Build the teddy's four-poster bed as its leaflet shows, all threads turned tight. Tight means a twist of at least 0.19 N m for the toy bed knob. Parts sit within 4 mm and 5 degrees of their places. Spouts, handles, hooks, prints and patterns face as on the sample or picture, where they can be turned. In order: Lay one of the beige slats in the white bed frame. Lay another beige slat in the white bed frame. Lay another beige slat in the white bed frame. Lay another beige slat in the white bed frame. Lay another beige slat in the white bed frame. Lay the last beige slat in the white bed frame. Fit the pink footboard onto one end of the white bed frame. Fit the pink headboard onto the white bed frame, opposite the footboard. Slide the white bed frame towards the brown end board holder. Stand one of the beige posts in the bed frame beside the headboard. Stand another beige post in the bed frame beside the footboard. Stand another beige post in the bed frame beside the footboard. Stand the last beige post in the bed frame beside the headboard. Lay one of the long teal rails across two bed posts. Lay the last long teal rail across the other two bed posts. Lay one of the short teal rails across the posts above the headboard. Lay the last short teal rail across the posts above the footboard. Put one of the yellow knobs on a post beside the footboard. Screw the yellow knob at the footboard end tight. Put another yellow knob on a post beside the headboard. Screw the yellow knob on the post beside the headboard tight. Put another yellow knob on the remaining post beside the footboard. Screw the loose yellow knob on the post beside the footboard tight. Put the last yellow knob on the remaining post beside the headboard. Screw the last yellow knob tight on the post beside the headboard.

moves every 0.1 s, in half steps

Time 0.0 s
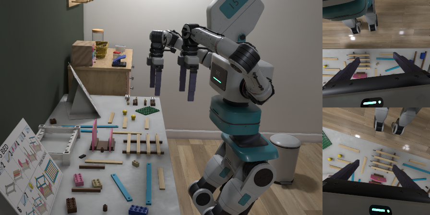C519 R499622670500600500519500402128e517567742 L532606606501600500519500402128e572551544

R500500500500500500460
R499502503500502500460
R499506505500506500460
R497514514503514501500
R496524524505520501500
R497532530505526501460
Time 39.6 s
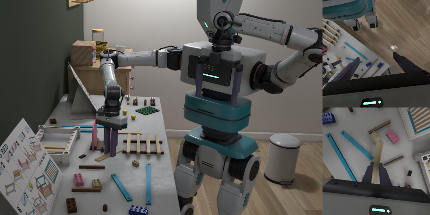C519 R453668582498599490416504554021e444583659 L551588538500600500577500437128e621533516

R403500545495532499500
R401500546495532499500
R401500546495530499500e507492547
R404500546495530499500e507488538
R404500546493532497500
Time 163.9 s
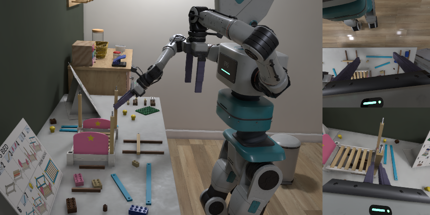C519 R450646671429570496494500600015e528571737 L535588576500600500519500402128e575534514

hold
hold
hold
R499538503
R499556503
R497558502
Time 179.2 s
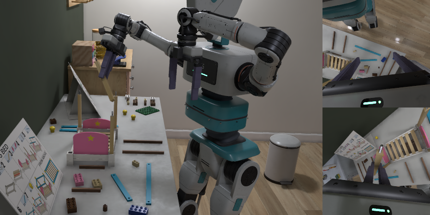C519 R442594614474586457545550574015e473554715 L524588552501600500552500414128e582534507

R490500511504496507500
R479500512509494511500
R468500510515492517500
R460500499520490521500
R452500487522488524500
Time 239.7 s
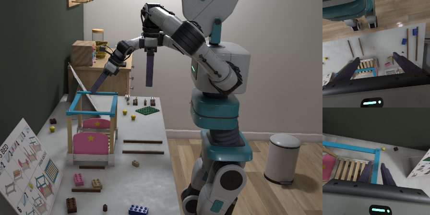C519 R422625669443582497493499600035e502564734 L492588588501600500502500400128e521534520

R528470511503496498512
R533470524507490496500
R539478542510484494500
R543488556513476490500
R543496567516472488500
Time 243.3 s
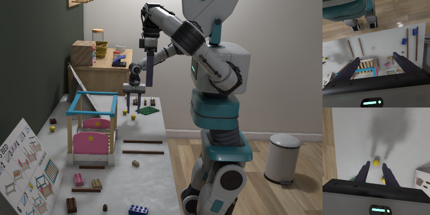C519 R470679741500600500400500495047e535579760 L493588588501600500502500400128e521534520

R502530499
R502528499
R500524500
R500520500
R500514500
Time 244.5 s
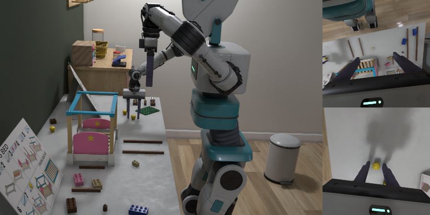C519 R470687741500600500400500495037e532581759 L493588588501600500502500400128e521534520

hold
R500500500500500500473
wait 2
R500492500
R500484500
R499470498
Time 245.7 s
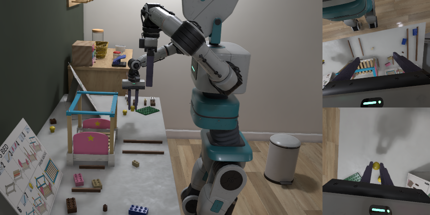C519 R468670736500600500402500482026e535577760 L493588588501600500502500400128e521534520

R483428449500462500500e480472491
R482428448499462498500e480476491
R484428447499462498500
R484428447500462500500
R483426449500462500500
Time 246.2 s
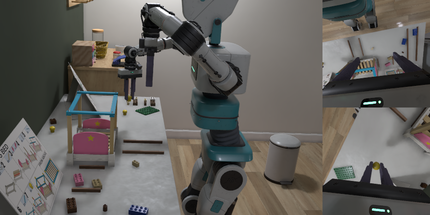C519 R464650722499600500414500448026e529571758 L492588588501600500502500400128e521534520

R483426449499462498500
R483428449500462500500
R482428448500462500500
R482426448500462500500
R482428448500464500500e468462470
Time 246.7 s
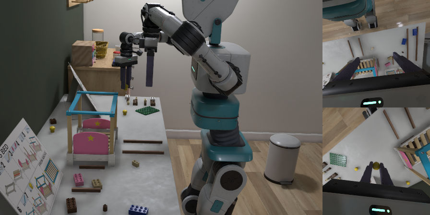C519 R459629708500600500439500421026e520564751 L493588588501600500502500400128e521534520

R483438445500464500500
R482448439500462500500
R476466430500462500500
R475480424500462500500
R474492418500462500500
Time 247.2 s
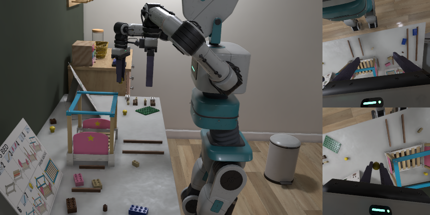C519 R454617690500600500470500405026e509557740 L493588588501600500502500400128e521534520

R473498416498462501500
R476502426498468501500
R480506440498474501500
R486506462498482501500e481496469
R492506479
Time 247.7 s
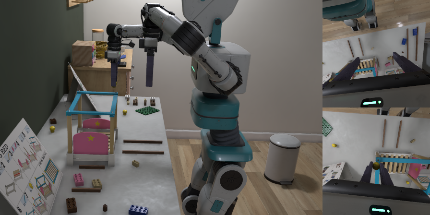C519 R448618673500600500496500400026e499556727 L492588588501600500502500400128e521534520

R498502492501498502500
hold
R500500500
hold
hold
R507504500
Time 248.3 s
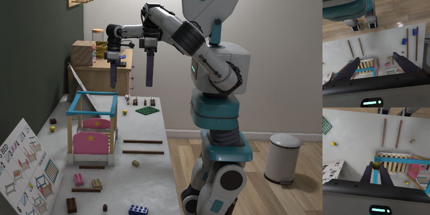C519 R448618671500600500498500400026e499556726 L493588588501600500502500400128e521534520

R512508500
R513512499
R513516499499498498500
R509516499
R503512501
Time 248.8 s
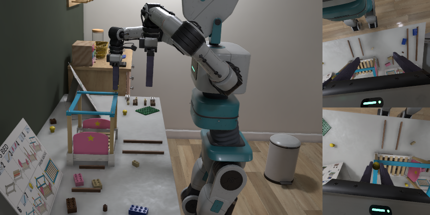C519 R451621671500600500499500400026e500557728 L493588588501600500502500400128e521534520

R500512500
R500512500
R502510499
R502506499
hold
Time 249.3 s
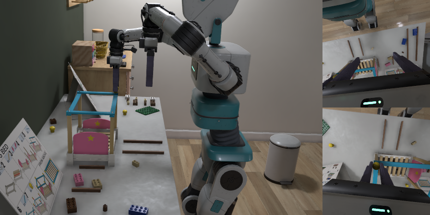C519 R451624671500600500499500400026e500558728 L493588588501600500502500400128e521534520

R500506500
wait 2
R500506500500544500500
R500506500500588500500
R500506500499606498500e501490497
R500506500499608498500
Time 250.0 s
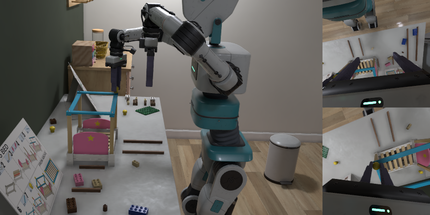C519 R451624671500600500450500413026e500557728 L493588588501600500502500400128e521534520

R500506500500608500500
R500506500500606500500
R500506500499606498500e502486496
R500506500499608498500
R500506500500608500500
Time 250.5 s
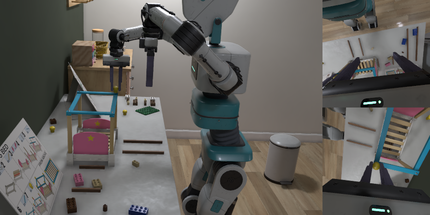C519 R451624671500600500400500495026e500553727 L493588588501600500502500400128e521534520

R502506499500606500500
R502506499499606498500
R500506500499606498500e503484493
R500506500499608498500
R500506500499608498500
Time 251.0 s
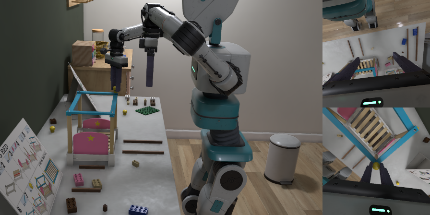C519 R451624671500600500441500581026e501550726 L493588588501600500502500400128e521534520

R500506500499606498500
R500506500499606498500
R502506499499608498500e503482493
R502506499500608500500
R502506499500606500500
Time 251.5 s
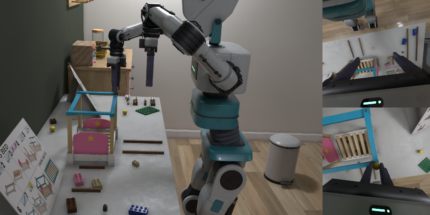C519 R451624671499600500535500594026e502546724 L493588588501600500502500400128e521534520

R500506500499606498500
R500504500499608498500
R500504500499608498500e505480490
R500504500500608500500
R500504500500606500500
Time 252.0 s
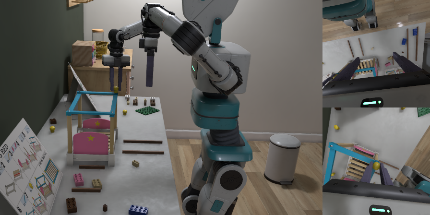C519 R451624671500600500595500532026e503541722 L493588588501600500502500400128e521534520

R500504500500606500500
R500504500500600500500
R500504500500564500500
R500504500500524500500
hold
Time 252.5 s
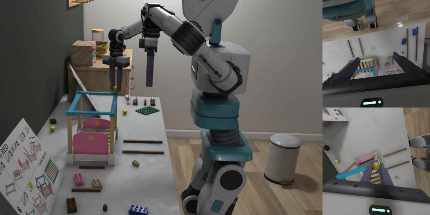C519 R451624671500600500590500457026e504537720 L493588588501600500502500400128e521534520

hold
R500504500500500500510
R500504500500500500509
hold
hold
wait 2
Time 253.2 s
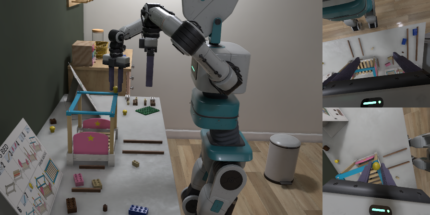C519 R451624671500600500590500456035e504538720 L492588588501600500502500400128e521534520

R500500500500476500500
R500500500500432500500e499508505
R500500500500402500500
R500498500500392500500
R500500500500390500500
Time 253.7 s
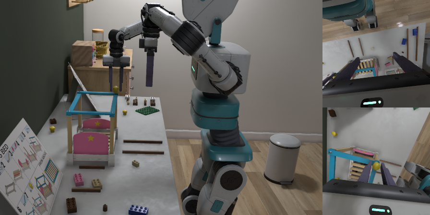C519 R451624671500600500598500518035e503541722 L493588588501600500502500400128e521534520

R500500500500390500500
R500500500500390500500
R500500500500390500500e496516509
R500500500500390500500
R500500500500390500500
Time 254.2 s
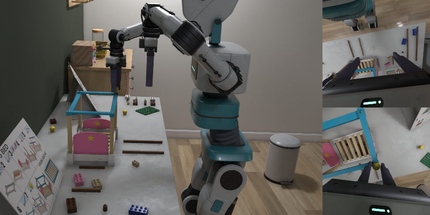C519 R451624671500600500525500597035e502546724 L493588588501600500502500400128e521534520

R500500500500390500500
R500500500499390498500e499512505
R500500500500390500500
R500500500500390500500
R500500500500390500500
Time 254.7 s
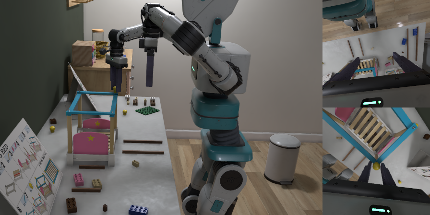C519 R451624671500600500430500571035e501550726 L493588588501600500502500400128e521534520

R500500500500390500500
R502500499499390498500e497512502
R500500500500390500500
R500498500500390500500
R500500500500390500500
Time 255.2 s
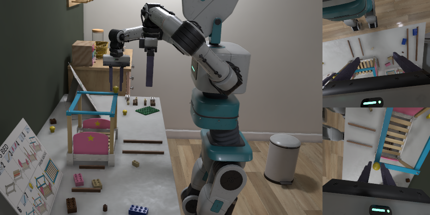C519 R451624671500600500401500486035e500554727 L493588588501600500502500400128e521534520

R498500501500392500500e498508501
R500500500500392500500
R500498500500390500500
R500500500500390500500
R500500500500390500500e498506501
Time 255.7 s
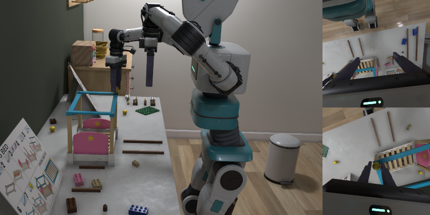C519 R451624671500600500470500405035e500558728 L493588588501600500502500400128e521534520

R500500500500390500500
R500500500500390500500
R500500500500390500500
R500500500500414500500
R500500500500458500500
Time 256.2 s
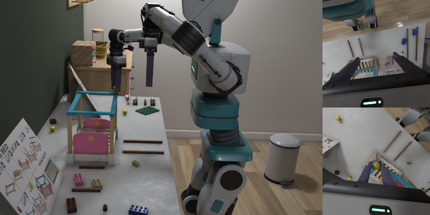C519 R451624671500600499556500417035e499560728 L492588588501600500502500400128e521534520

hold
hold
R500500500500500500465
hold
hold
hold
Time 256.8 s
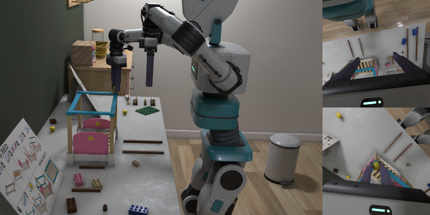C519 R451624671500600499557500418026e499561729 L493588588501600500502500400128e521534520

hold
hold
R500500500500526500500e501490497
R500500500502570499500
R500500500502598499500
R500500500500608500500
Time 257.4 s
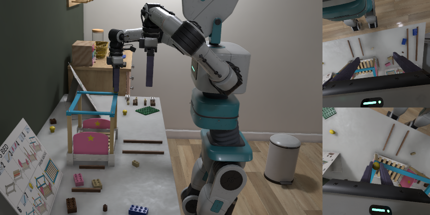C519 R451624671500600500517500401026e499559728 L493588588501600500502500400128e521534520

R500500500500610500500e503484498
R500500500500610500500
R502500499500610500500
R503500501500610500500
R501500502499610498500
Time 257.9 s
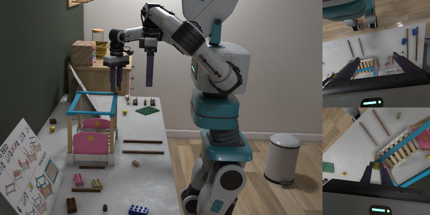C519 R451624671499600500424499435026e500556728 L492588588501600500502500400128e521534520

R500500500499610498500
R500500500501610497500e500486493
R502500499501610497500
R502500499499610498500
R502500499499610498500e504484495
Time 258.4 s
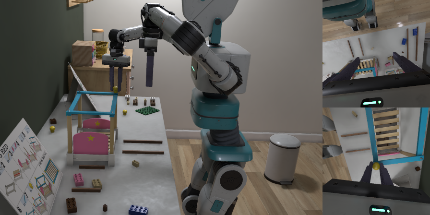C519 R451624671499600500405499532026e501553727 L492588588501600500502500400128e521534520

R502500499499610498500
R502500499499610498500
R502500499499610498500
R502500499499610498500e503482493
R502500499499610498500
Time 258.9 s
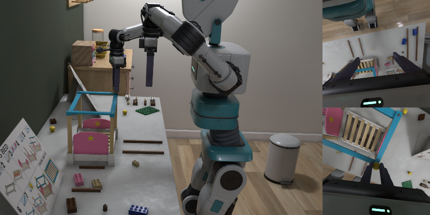C519 R451624671500600500478500598026e502548725 L492588588501600500502500400128e521534520

R502500499499610498500
R499500498499610498500
R499500498500610500500
R500500500500610500500e506480491
R500500500498610501500
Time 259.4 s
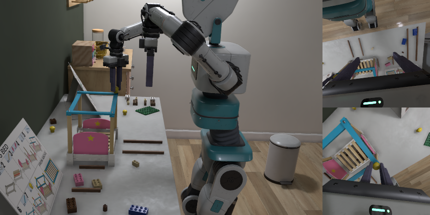C519 R451624671500600500573500569026e502544723 L493588588501600500502500400128e521534520

R500500500500610500500
R500500500500610500500
R500500500500610500500e506476487 L498502501500502500460
R500500500500610500500 L497506502498506501460
R500500500500584500500 L497508502498506501460
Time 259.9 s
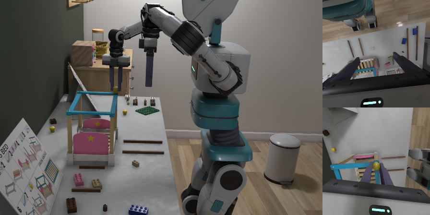C519 R451624671500600500596500473026e504538720 L492588589500600499500499400128e521534521

R500500500500540500500
hold
R500500500500502500500 L500500500500500500460
L500500500500500500460
L500500500500500500460
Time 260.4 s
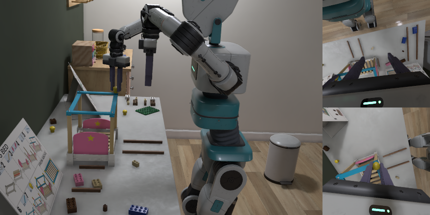C519 R451624671500600500590500456026e504537720 L492589589500600499499499400080e520534521

L500500500500500500460
L500500500500500500460
L500500500500500500460
hold
hold
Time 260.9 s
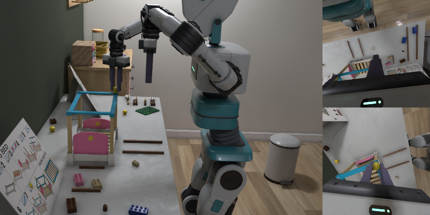C519 R451624671500600500590500456026e504537720 L492589589500600499499499400000e520534521

R500500500500500500510 L495512503498512501500
R500500500500492500509 L490526506496524505500
R500500500500454500500 L485534509494532506500
R500500500500412500500 L483538510494536506500
R500500500500394500500 L481538511492538507500
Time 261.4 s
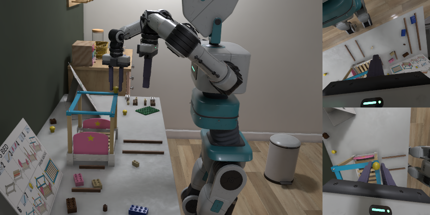C519 R451624671500600500599500488035e504540721 L489596590496600496477495403000e516537523

R498500501500390500500 L481538511492538507500
R500500500500390500500e496516509 L482538513492536507500
R500500500500390500500 L481538511494536506500
R499500498498390501500 L481540511494538506500e486510511
R500500500498390501500 L481538511492538507500
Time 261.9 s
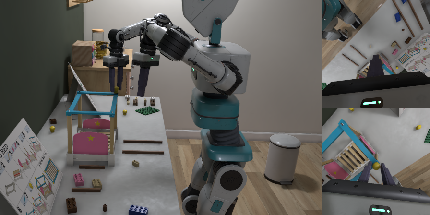C519 R451624671500600500561500579035e502545724 L484607594488599492445487417000e511540526

R501500502500390500500 L481538511490536506500
R500500500500390500500e495512503 L481538511489536505500
R499500498500390500500 L481538511489536505500
R500500500500390500500 L481538511489536505500
R500500500500390500500 L482538513489534505500
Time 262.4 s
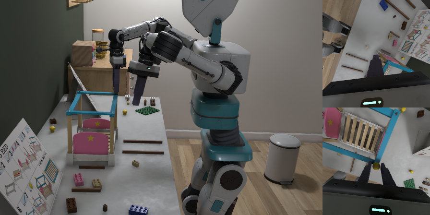C519 R451624671500600500464500593035e501549726 L479617597480597487421476443000e505544532

R500500500500392500500 L482538513489536505500
R500500500500392500500e497512502 L481538511488536503500
R502500499500390500500 L481538511488536503500
R500500500500390500500 L481538511488534503500
R500500500500390500500e498510504 L481538511486534504500e485508525
